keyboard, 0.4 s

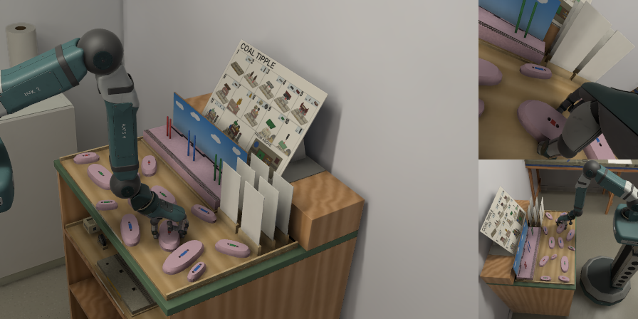R -104 1137 1384, 0 99 14, 99 -2 13, 37, tips 16 8 124, 15 77 125, 6 44 66. Camera 1161, 4 54 84, 100 -7 0

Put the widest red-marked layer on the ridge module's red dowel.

> a2 r32 w17 q2 x15 thumb 1 8 -1 index 1 -8 -2 middle 0 1 -3
